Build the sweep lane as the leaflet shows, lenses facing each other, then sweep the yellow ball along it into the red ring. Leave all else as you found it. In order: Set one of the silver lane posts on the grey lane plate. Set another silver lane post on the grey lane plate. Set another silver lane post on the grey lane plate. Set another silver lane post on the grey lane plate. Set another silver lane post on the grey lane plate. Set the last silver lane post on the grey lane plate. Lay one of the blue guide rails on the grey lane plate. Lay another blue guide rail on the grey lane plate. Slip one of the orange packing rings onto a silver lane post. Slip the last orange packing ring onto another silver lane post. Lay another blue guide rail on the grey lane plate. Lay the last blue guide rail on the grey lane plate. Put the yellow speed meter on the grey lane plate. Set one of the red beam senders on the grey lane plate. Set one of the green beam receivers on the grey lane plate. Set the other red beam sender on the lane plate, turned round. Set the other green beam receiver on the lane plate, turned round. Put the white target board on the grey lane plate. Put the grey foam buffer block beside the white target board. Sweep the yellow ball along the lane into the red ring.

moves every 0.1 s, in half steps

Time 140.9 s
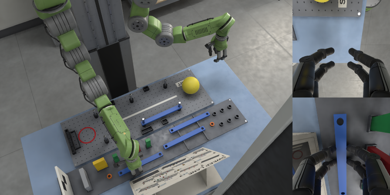C559 R470829351500600500459500591021t518482647i518519647m482520647r482482647e432743414 L588797497499600500460500592031t518524647i518476646m482476646r482523646e514755502

Rt500510496i500484494m500484494r500515494
Rt500519491i500471486m500471486r500528486
Rt500524488i500465481m500466482r500533482
Rr500533482
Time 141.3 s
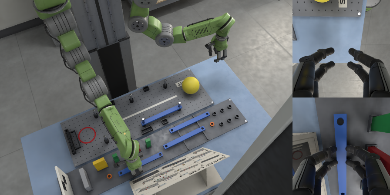C559 R470829351499600500459500591018t518484646i518517646m482518646r482484646e432743414 L588797497499600500460500592031t518524647i518476646m482476646r482523646e514755502

Rt500524488i500465481m500466482r500534482
Rm500465481r500534481
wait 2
R498478504
R498452505
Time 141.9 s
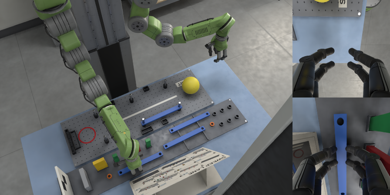C559 R470826351499600500459500591018t518484646i518517646m482517646r482484646e432743415 L588797497499600500460500592031t518524647i518476646m482476646r482523646e514755502

R500418515
R502398531
R506396557
R508406582
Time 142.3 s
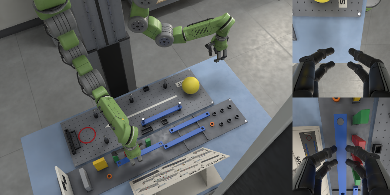C559 R471806360500600499459501591018t518484646i518517646m482517646r482484646e429743423 L588796497499600500460500592031t518524647i518476646m482476646r482523646e514755502

R510428602
R512450612
R513470621
R513482626
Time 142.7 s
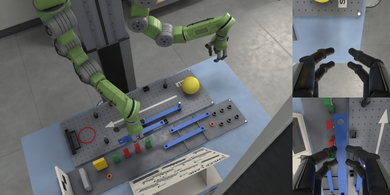C559 R474797384500600498459501591018t518484646i518517646m482517646r482484646e423745439 L588797497499600500460500592031t518524647i518476646m482476646r482523646e514755502

R514492628
R514498628
R514504628
R514504628
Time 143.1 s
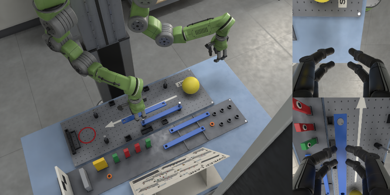C559 R477797407500600499459501591018t518484646i518517646m482517646r482484646e416748453 L588796497499600500460500592031t518524647i518476646m482476646r482523646e514755502

R512506627504498500500
R512506627
R512508627
R512512627
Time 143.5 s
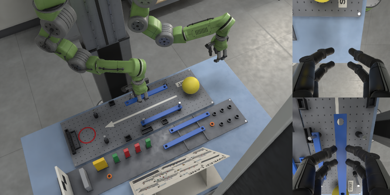C559 R480799438499600499459500591018t518484646i518517646m482517646r482484646e409750461 L588797497499600500460500592031t518524647i518476646m482476646r482523646e514755502

R511522616
R509530600
R505536563
R501538529
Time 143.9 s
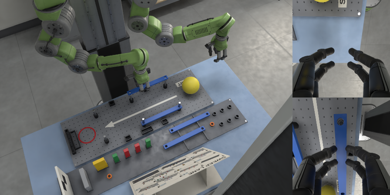C559 R482806455499600499459500591018t518484646i518517646m482517646r482484646e406754462 L588797497499600500460500592031t518524647i518476646m482476646r482523646e514755502

R499524508
hold
hold
R497500501
hold
